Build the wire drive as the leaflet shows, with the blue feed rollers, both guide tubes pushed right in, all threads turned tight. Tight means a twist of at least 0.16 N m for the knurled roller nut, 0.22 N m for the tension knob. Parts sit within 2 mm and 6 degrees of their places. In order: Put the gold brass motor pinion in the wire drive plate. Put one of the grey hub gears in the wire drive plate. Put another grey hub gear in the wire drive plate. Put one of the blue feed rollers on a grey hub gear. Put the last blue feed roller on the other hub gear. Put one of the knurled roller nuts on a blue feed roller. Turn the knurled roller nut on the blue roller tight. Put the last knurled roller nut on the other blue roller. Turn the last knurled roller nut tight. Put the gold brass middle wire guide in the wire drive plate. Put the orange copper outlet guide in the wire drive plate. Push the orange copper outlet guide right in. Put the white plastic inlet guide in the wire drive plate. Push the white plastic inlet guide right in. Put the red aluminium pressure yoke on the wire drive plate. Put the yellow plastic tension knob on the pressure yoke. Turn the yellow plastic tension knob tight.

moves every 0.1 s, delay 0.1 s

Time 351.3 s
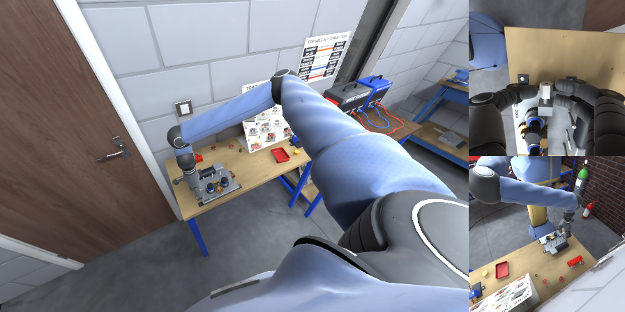C546 R449691369500600500453500588029t500473659i515524661m485525661e545566398

hold
Rt500501499
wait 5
R496499497
R492499495e492498500
R488498493
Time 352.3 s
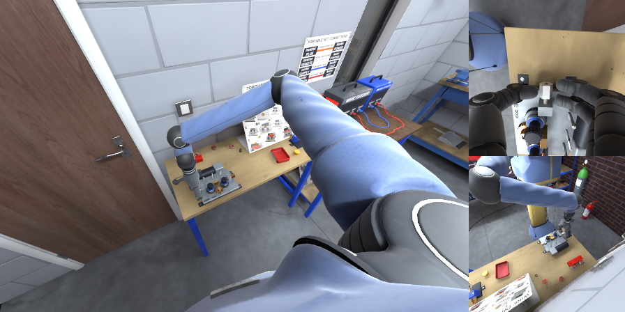C546 R448691369500600500453500588028t500474658i515524660m485525660e543566398

R486498492
R487499494
R488501501500499500500
R490502507
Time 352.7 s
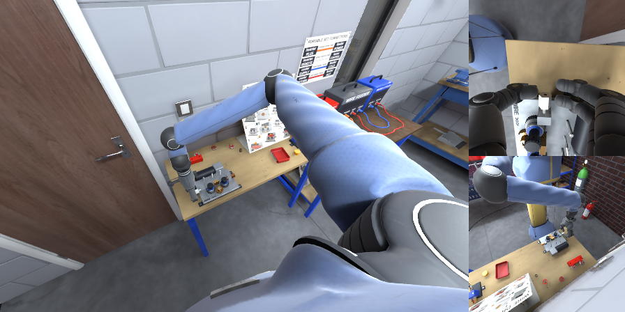C546 R443691367501600500453500588028t500474658i515524660m485525660e538566398

R493502511
R499501511
R506500509
R510499506
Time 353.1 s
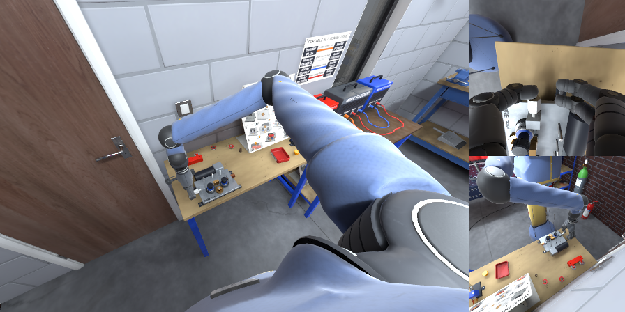C546 R442693372501600500452500588028t500474658i515524660m485525660e538567398

R510499504
R507499503
hold
R501499500
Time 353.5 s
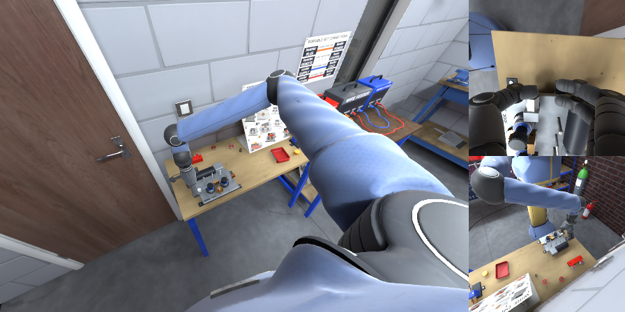C546 R445693374500600500452500588028t500474658i515524660m485525660e541567398

hold
hold
R499499498t500500501
R496498497
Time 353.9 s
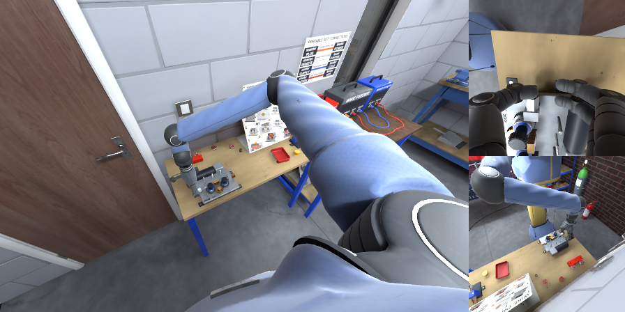C546 R445693374500600500452500588028t500474658i515524660m485525660e542567398

R495490497e496494500
R495482497t500496500i500505500m500504500e498488501
R495477501500497500500t500489502i500513505m500513505e499486501
R494478506500493500500t500486509i500521517m500520517e500486501
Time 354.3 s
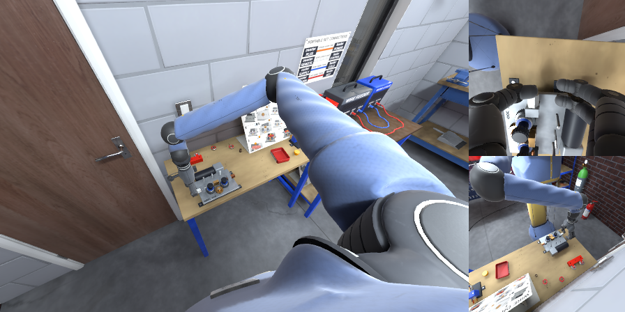C546 R443688373500600500452500588032t500472659i515526660m485527660e540564398

R493482517500486500500t500476517i500525517m500525517e499486501
R493489527500478500500t500474514i500521510m500521510e498488500
R492492539500471500500t500472508i500521503m500521503e498487500
R490491547500466500500t500473502i500528501m500526501e493482500
